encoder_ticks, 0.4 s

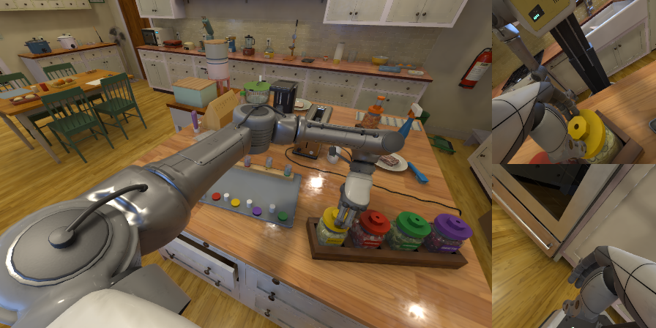R joints 0 17 -74 22 -129 43 3, -19 -319 471, 0 1 -100, -93 -37 -1, 30, tips 15 28 134, 25 74 135, 6 74 135, -11 74 131. L joints 82 26 -76 74 122 -93 -102, 590 9 1088, 0 1 -100, 96 27 0, 46, tips 14 -20 134, 26 -82 136, 8 -81 136, -11 -46 62. Torso joints 893. Base. Head 35 40. Camera 125 45 1601, 62 44 -64, 57 -82 0
2043,2237,1203,2300,576,2543,2084,30,15,28,134,25,74,135,6,74,135,-11,74,131,2980,2347,1188,2888,3438,994,889,46,14,-20,134,26,-82,136,8,-81,136,-11,-46,62,893,0,0,2048,2447,2504

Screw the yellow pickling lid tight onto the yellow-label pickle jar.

2044,2234,1202,2291,581,2539,2078,30,15,28,134,25,74,135,6,74,135,-11,74,131,2956,2516,1145,3128,3377,1399,1417,50,13,-17,134,26,-84,135,7,-84,136,-11,-43,70,893,0,0,2048,2446,2504
